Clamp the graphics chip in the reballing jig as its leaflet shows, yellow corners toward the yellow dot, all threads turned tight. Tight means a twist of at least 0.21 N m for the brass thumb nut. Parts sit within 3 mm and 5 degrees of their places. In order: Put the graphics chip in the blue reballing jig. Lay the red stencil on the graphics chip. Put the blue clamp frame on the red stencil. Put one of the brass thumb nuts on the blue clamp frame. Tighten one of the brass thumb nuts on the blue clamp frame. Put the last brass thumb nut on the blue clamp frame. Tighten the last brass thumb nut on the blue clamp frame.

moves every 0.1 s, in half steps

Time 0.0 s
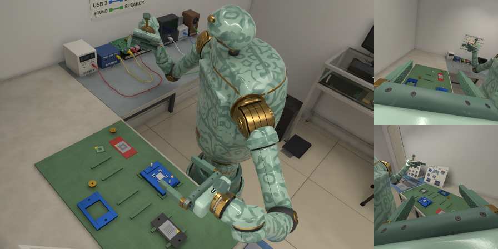C543 R477651508497507400402480502110e513710572 L513651369428507569569500572110e599695362

L500500500500500500460
L488492508506502503460
L468480519517504505460
L444466531529506509480
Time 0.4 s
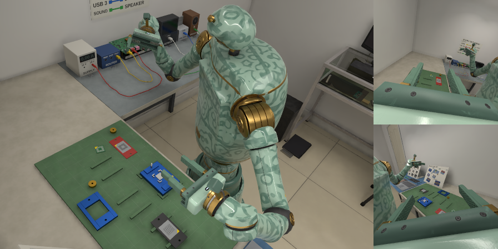C543 R477651508497507400402480502110e513710572 L508648371429499571570495571051e596696362

L426456540538508513500
L415448546547508512500
L413446546553508509500
L411444545556510504500
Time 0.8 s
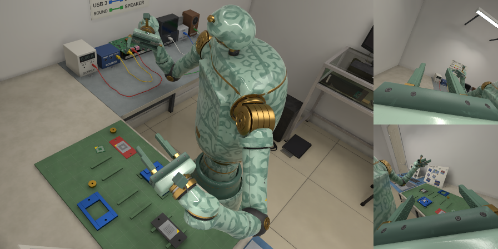C543 R477651508497507400402480502110e513710572 L490638381435469570576477561051e579702363

L409446543559510498500
L408450541562510493500
L406458540563510487500
L402472540563508479500
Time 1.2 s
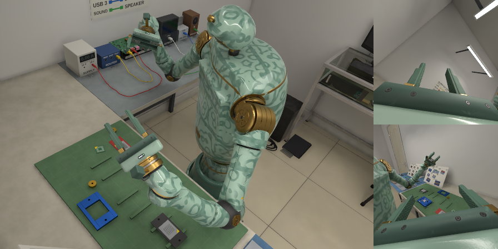C543 R477651508497507400402480502110e513710572 L469628390437446555577448537051e559706370

L398486539560508472500
R502498500 L398500539557506467500
L397514541553504463500
L409524545543504463500
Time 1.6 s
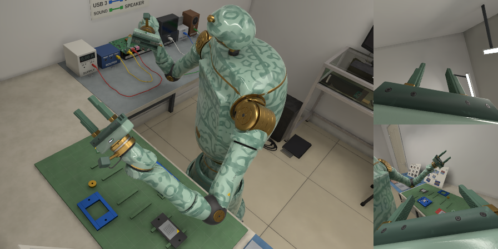C543 R477651508497507400402480502110e513710572 L446629399425444536561421506051e547703371

L426532540535504465500
L434542527528500466500
L431556524525498462500
L422568537526498454500
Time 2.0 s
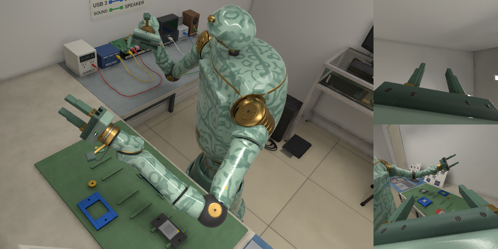C543 R477651508497507400402480502110e513710572 L431638406413458526540409487051e541682358

L423580545523494447500
L431590549518492446500
L441598546516492446500
L449604546512490443500
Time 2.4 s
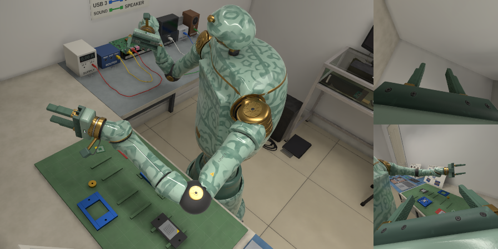C543 R477651508497507400402480502110e513710572 L416658415402491516504404474051e528673362

L460608544508486443500
L468612541504484442500
L481618537499482439500e444474551
L494620532495480434500e445474557
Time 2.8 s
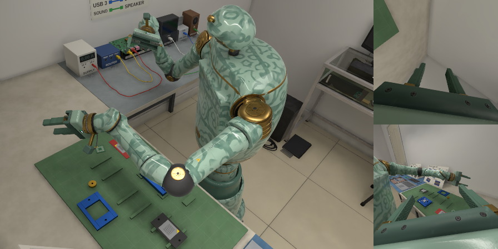C543 R477651508497507400402480502110e513710572 L410683423406534504467411469051e516668372

L510618526490476431500e447482568
L526616525486474429500e448488578
L545606524483474426500e450488587
L561592525481474424500
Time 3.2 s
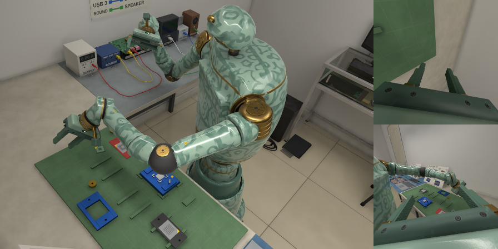C543 R477651508497507400402480502110e513710572 L416707429438576482431436467051e505666388

L575570536483478424500
L589556550485482422500
L591540561491488425500
L588526568498492433500
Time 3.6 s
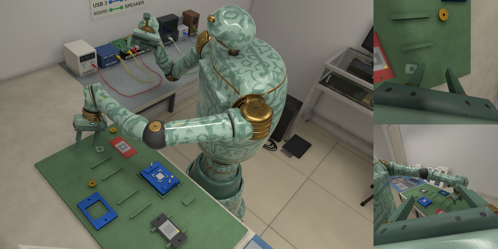C543 R477651508497507400402480502110e513710572 L434718440489595471410478462051e499664411

L572514561503496450500
L553506546504498466500
L530504524503498480500
L510502510
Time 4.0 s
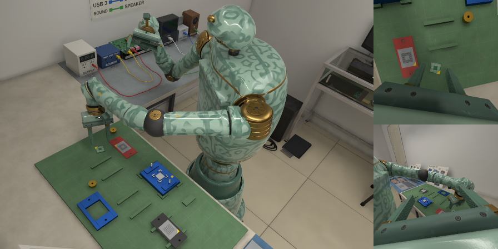C543 R477651508497507400402480502110e513710572 L444720448511596473408500461051e498664423

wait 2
L502498500500500500500
R502498500
R502494498497498504500 L500500498
R505488497495498507500e499498504
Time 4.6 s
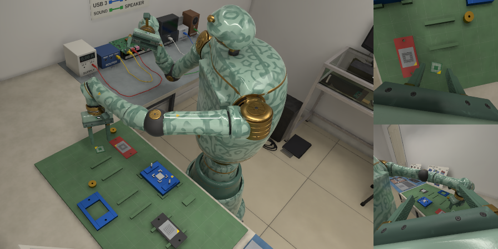C543 R477650508497506400402479501110e513710572 L444720448511596473408500461051e498664424

R505482495492496511500e501496508
R509474495490494512500e500494510
R511466494485494516500e498492510
R512458492480494519500e498494512
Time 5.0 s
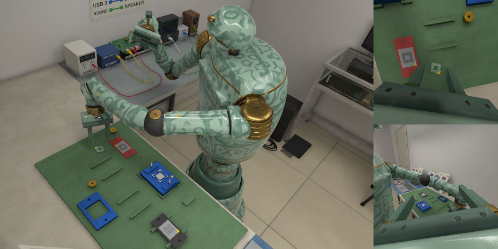C543 R479645507501498400405470500110e512709574 L444720448511596473408500461051e498664424

R511450494476494520500e498492514
R513444498472494521500e498490514
R512438500466494520500e499490516
R510432504462496518500e499488518
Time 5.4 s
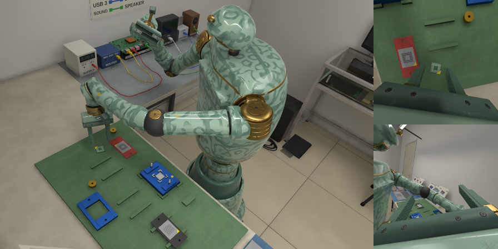C543 R481633506507478403411455504110e511706577 L444720448511596473408500461051e498664424

R503428507461500513500e499486518
R496426513458504509500e499484520
R486424520457508505500e499482520
R472428523458514499500e499482520
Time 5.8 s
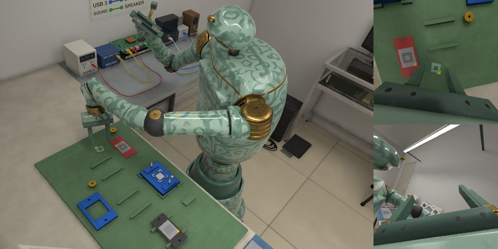C543 R480617508507452413415452520110e511702582 L444720448511596473408500461051e498664424

R457434527459520493500e498480522
R440444530460524483500e498478524
R422458529466530474500e500476522
R406476528473534467500e500476522
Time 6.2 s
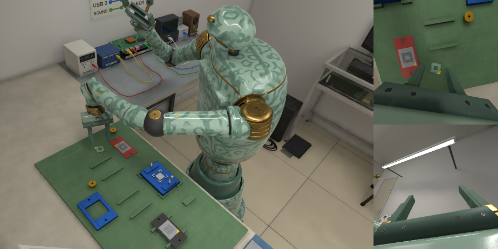C543 R467605514487430430416470546110e510697587 L443720448511596473408500461051e498664424

R398498527483536458500e498474522
R388518523491536450500e496470524
R391534521495534446500e494466523
R396556514505530438500e492464523
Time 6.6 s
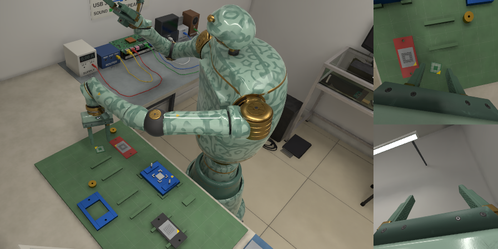C543 R444608519447436444426502568110e509690592 L443720448511596473408500461051e498664424

R413566511509522437500e490462521
R430572508511516435500e488458520
R448576505513512435500e489458518
R467580504515508438500e489458516
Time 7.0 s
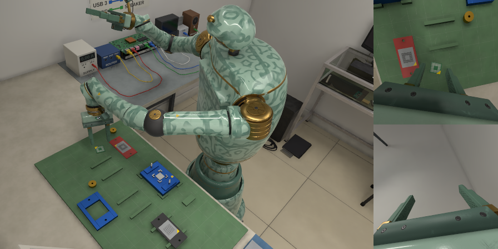C543 R428623522418472450443528577110e507682596 L444720448511596473408500461051e498664424

R483580505519506440500e491458517
R497584508525506441500e493458517
R510584512528504446500e497458516
R524584516531500449500e499460516
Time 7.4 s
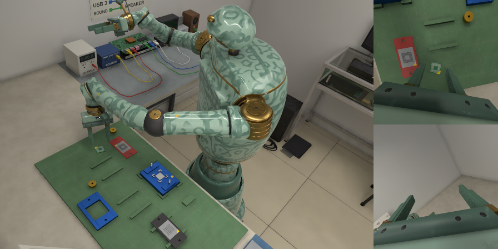C543 R426641523413517453461535585110e505674599 L444720448511596473408500461051e498664424

R530580524533498451500e502464514
R538574529536498456500e502466513
R543568532538496460500e504468513
R547560535535492463500e506472511
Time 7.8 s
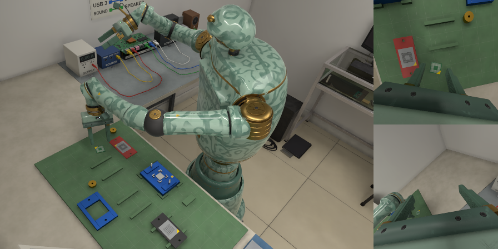C543 R434658529426555461469524592110e506667602 L444720448511596473408500461051e498664424

R546552537534490467500e508476512
R544542536531490471500e505478509
R541534532529490475500e505482509
R536528529524490480500e505484505
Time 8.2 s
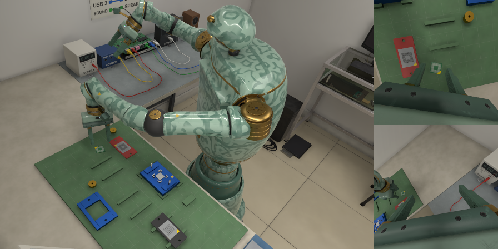C543 R443668537443577472466509594110e508662605 L444720448511596473408500461051e498664424

R530520526519492483500e505488505
R524514523517494487500e503490505
R520510516512494490500e502492502
R512506510507496493500
